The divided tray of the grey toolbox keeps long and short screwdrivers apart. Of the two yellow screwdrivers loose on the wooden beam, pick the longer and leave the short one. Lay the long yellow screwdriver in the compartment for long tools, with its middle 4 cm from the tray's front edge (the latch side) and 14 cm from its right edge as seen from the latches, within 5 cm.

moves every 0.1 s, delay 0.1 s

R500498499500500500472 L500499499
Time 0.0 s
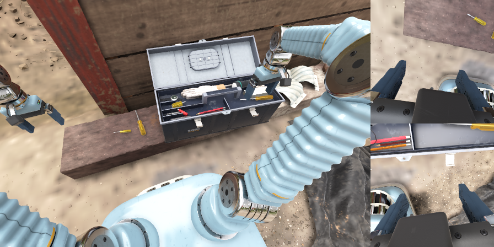C555 R578621370500600500594500533094e571535294 L370627337500600500594500533094e403545267

R494499500
R484500501
R469502502 L500498500
R455504503
R446505504
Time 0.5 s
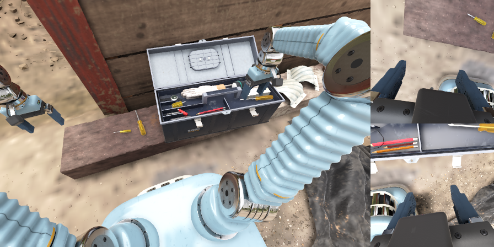C555 R570622370500600500594500533066e570535295 L370627337500600500594500533094e403545267

R441506505500499500500
R440505505
R439505505
R440505505
R440505505500499501500
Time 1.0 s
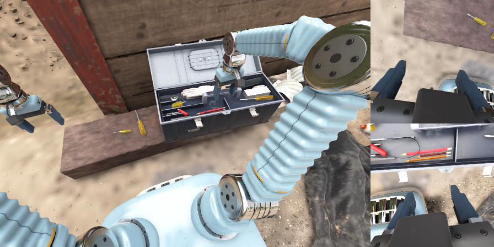C555 R541625373501600500594499534066e565536302 L370627337500600500594500533094e403545267

R441505504
R440505505
R440506505501499500500
R440506505
R440506504
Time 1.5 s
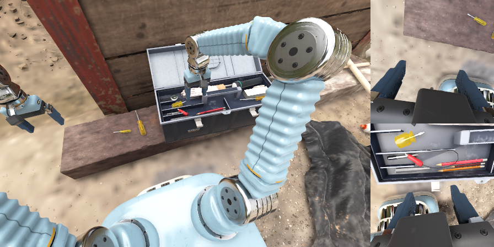C555 R511628376501600500593499535066e555540314 L370627337500600500594500533094e403545267

R441506505500499501500
R441507505
R442509505
R442512505
R442516505501499501500
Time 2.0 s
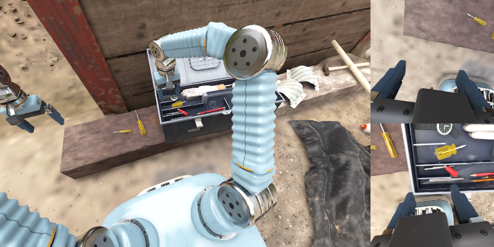C555 R481633379501600499593500536066e538547325 L370627337500600500594500533094e403545267

R444520505
R446524505
R450530505500499500500
R453535505
R458540504
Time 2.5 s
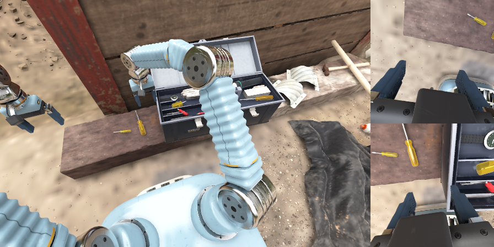C555 R454645381501600499593499538066e516560333 L370627337500600500594500533094e403545267

R463545504501499501500
R469550503
R476553503501499501500
R483556503
R489557503
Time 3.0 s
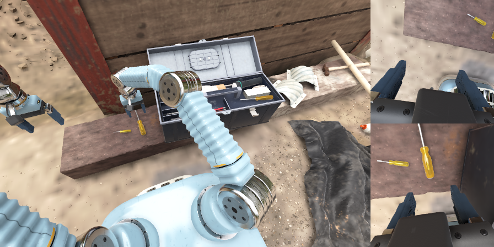C555 R438669383501600500592499539066e499580337 L370627336500600500594500533094e403545267

R495558502e491543508
R499556501e493541507
R501547501
R501534501
R502520501
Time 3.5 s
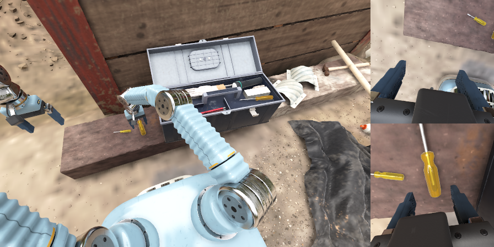C555 R435696383501600500592500539066e493600340 L370628336500600500594500533094e403545267

hold
hold
R500498500
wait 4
R501497500
R501496500
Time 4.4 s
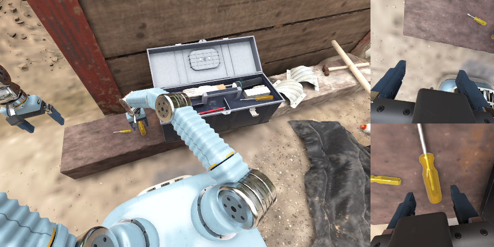C555 R436700383500600500592500539066e492604340 L370628336500600500594500533094e403545267

hold
hold
R501500499500499500494
R501505500
R500512500
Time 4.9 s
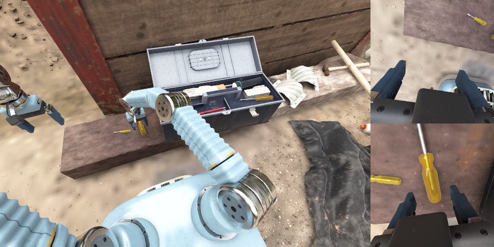C555 R436700383500600500592500539060e492604340 L370628336500600500594500533094e403545267

R500518500
R500520500
R501517500
R501512500
R500505500
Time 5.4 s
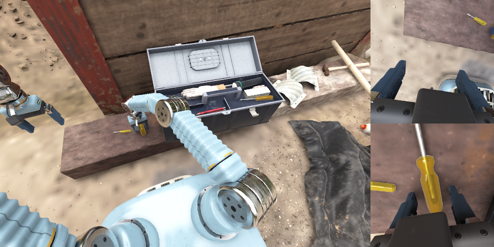C555 R436709383501600500592500540060e491611340 L370628336500600500594500533094e403545267

hold
hold
R501498500500500500460
R501498500500500500460
R500498500500500500460
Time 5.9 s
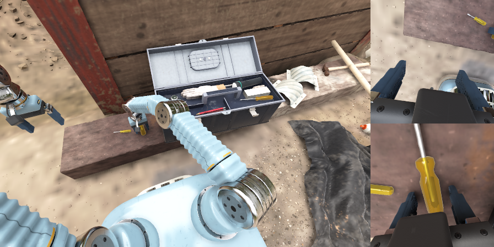C555 R436710383500600500592500540056e491613340 L370628336500600500594500533094e403545267

R500498500500500500460
R500498500500500500469
hold
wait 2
R500489499
R500477499
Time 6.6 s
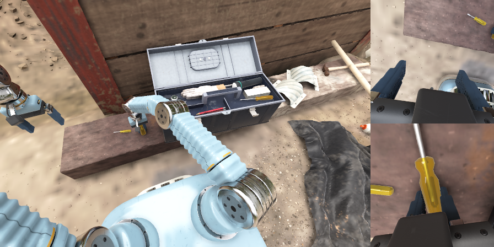C555 R436710384501600500592499540030e491613339 L370628336500600500594500533094e403545267

R500461500500502501500
R501451500500505501500
R500444500500510500500
R500442499500513500500
R500440500500515500500
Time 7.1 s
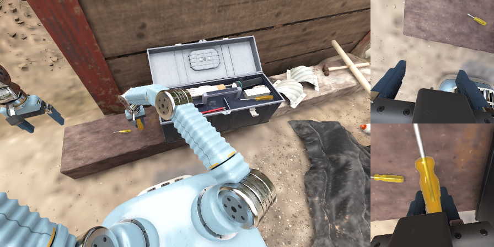C555 R436692384500600500594500533030e493598340 L370628336500600500594500533094e403545267

R501440500500515500500
R501444500500514500500
R500447499500513500500
R500458500500509500500
R500469500500505500500
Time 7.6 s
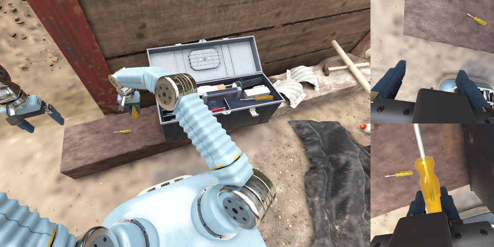C555 R436665384500600500600500509030e496581336 L370628336500600500594500533094e403545267

R501484500
R501493499
hold
hold
R504489500
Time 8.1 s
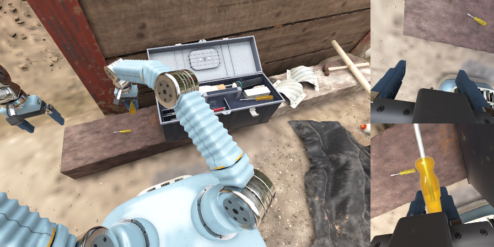C555 R436657383500600500600500505030e496578335 L370628336500600500594500533094e403545267

R511479501
R526472503500501500500e523478502
R541473504499503500500
R552477505499509500500
R556482506500515500500
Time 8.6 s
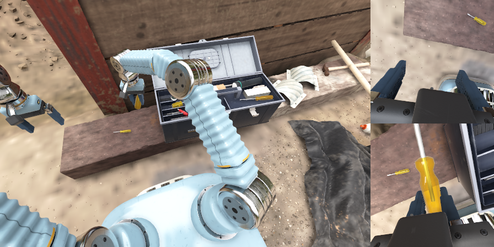C555 R447647385500600500600500502030e505569335 L370628336500600500594500533094e403545267

R556487506500519499500
R555490506500520499500
R555493505500521499500
R554494505500521500500
R554495505500521500500
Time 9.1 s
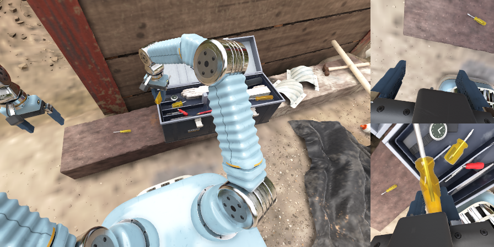C555 R474643387500600500595500470030e523556332 L370627336500600500594500533094e403545267

R554496506499520500500
R555497506500521500500
R555498506500521500500
R554498505500521500500
R554498505500521499500
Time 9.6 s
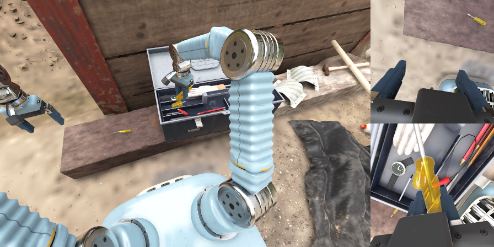C555 R501642390500600500578500438030e537549328 L370627336500600500594500533094e403545267

R554498505500521499500
R554499505500521500500
R554500505500520500500e523500498
R554499506500520500500
R554500506500521500500
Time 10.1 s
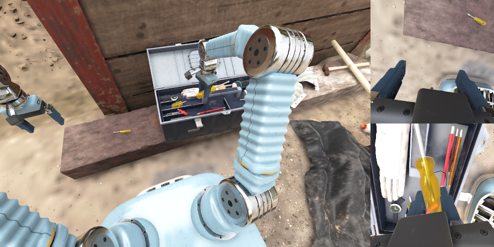C555 R528642393500600499551500414030e548546325 L370627337500600500594500533094e403545267

R553500506500521500500
R555502505500521499500
R556504505500520499500
R556507505500515500500
R556510506500510500500
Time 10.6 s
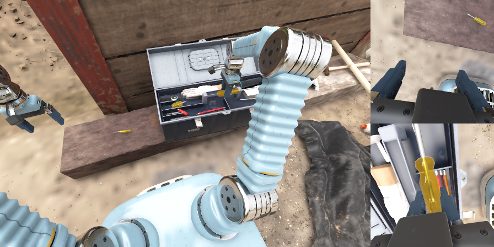C555 R555644395500600499518499402030e557548324 L370627337500600500594500533094e403545267

R548514505
R536520504
R519528502
R507534500
R501532499
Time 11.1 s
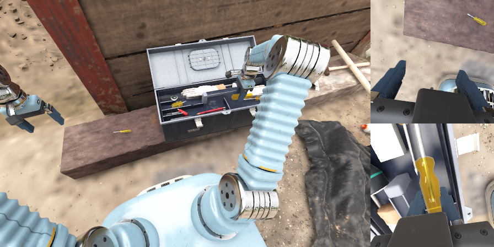C555 R573655397499600499512499401030e563554329 L370627337500600500594500533094e403545267

R500525499
R500518500
R500512500
R500506500
hold
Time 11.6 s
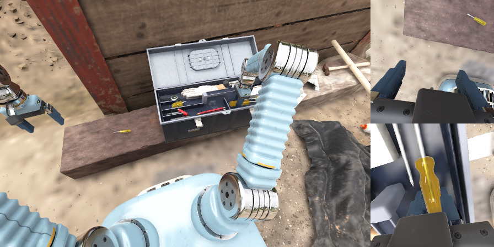C555 R573667397500600499512499401030e563559334 L370627336500600500594500533094e403545267

hold
R500498499
hold
R500498499500500500510
R500498500500500500509
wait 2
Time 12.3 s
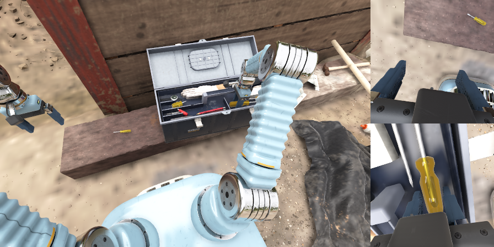C555 R573667397500600499512499401039e563560334 L370627336500600500594500533094e403545267

R500495499
R500488500
R500478500
R499469500
R499461499
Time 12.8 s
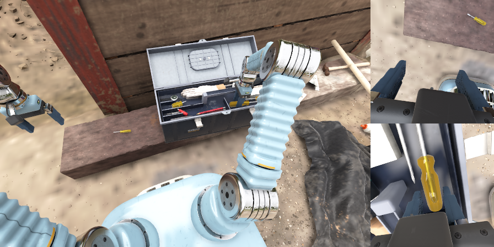C555 R573662397500600499512499401039e563558333 L370627336500600500594500533094e403545267

R500454499
R500452499
R500454500
R500461500500500500540
R500472499500500500540
